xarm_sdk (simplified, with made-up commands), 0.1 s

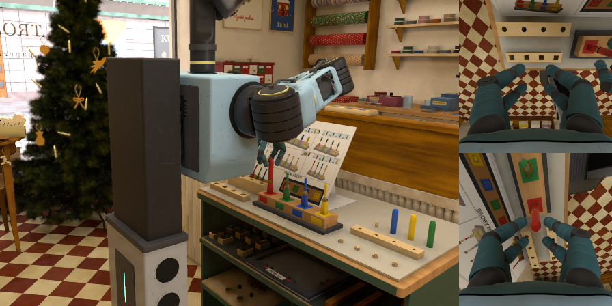R 401 133 158, -1 0 -100, -99 16 1, 24, tips 18 -20 131, 19 20 131, -19 20 131, -19 -19 131. L 371 282 194, 0 -1 -100, 0 -100 1, 30, tips 18 23 131, 19 -23 131, -19 -23 131, -19 23 131. Base. Camera -482 -801 481, 59 77 -23, 79 -61 1
right.set_servo_cartesian([400.8, 133.1, 158.2, 179.7, 0.0, -99.2])
right.set_gripper_position(184)
right.move_thumb(18.4, -20.4, 131.2)
right.move_index(18.6, 20.0, 131.3)
right.move_middle(-18.6, 19.6, 131.1)
right.move_ring(-18.6, -19.3, 130.8)
left.set_servo_cartesian([370.6, 281.8, 194.5, 179.6, 0.0, 0.2])
left.set_gripper_position(229)
left.move_thumb(18.1, 23.0, 130.6)
left.move_index(18.6, -23.3, 131.1)
left.move_middle(-18.6, -22.6, 131.3)
left.move_ring(-18.6, 22.8, 131.2)
base.move(0.0, 0.0, 0.0)

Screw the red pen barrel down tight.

right.set_servo_cartesian([388.8, 131.0, 158.6, 179.6, 0.0, -61.7])
right.move_thumb(18.4, -20.3, 131.3)
right.move_index(18.6, 20.7, 131.3)
right.move_middle(-18.6, 19.6, 130.6)
right.move_ring(-18.6, -18.9, 130.9)
left.set_servo_cartesian([370.7, 281.5, 194.5, 179.6, 0.0, 0.2])
left.set_gripper_position(228)
left.move_thumb(18.1, 23.8, 130.5)
left.move_index(18.6, -23.3, 131.2)
left.move_middle(-18.6, -22.4, 131.2)
left.move_ring(-18.6, 23.1, 131.2)
